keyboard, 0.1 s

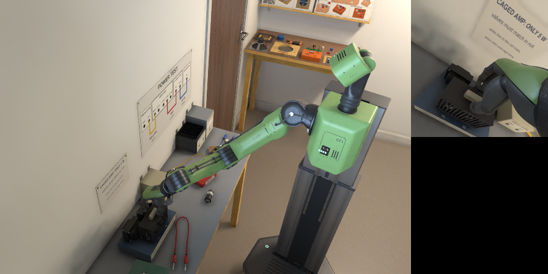R -164 1127 925, -3 100 -3, -94 -2 35, 38, tips 15 20 124, 23 73 125, 6 73 125, -10 40 66. Base. Camera 1300, 3 63 78, 100 -4 0

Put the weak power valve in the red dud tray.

> d9 r10 w11 e1 j2 x1
